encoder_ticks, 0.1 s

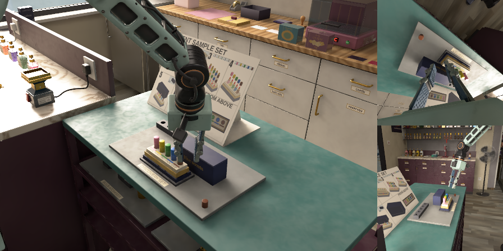R joints 29 33 14 105 17 39 -84, 544 -73 129, 19 26 -95, -81 58 0, 28. Torso joints 422. Camera 90 -673 645, 52 69 -50, 80 -60 1
2377,2419,2210,3239,2237,2488,1092,28,422

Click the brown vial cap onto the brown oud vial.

2419,2431,2191,3242,2255,2466,1100,28,422
